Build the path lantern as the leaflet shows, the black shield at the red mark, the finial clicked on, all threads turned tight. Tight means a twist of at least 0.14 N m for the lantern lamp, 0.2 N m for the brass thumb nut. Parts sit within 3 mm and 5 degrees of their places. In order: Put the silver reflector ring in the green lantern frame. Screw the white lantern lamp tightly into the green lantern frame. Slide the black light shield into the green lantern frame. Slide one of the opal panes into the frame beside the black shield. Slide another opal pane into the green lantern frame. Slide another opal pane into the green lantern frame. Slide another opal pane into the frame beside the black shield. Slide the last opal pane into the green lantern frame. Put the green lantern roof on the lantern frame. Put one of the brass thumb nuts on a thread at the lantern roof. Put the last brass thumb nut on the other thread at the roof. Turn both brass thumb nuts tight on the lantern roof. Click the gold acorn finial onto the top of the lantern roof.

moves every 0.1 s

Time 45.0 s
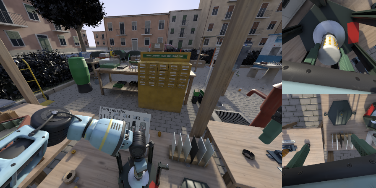C527 R604560295500600500400500502110e647539241 L500648316499600499539500408047e432558308

L501500500500511500500
L501500500500521500500e502496501
L501500500499517500500
hold
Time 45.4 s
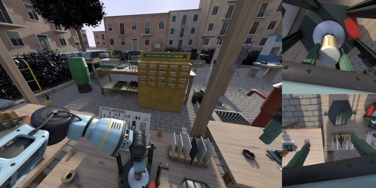C527 R604560295500600500400500502110e647539241 L500648316499600499521499402048e432557308

L500500500500502500500
hold
L500500500500501500513
hold
hold
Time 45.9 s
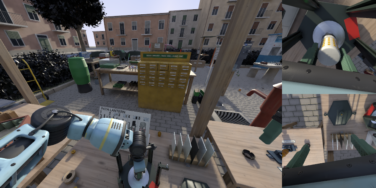C527 R604560295500600500400500502110e647539241 L500648316499600499520499402060e432557308

hold
R500499500500500500460 L500498500
R499493503500500500460 L500488500
R498490508500501500460 L500477500
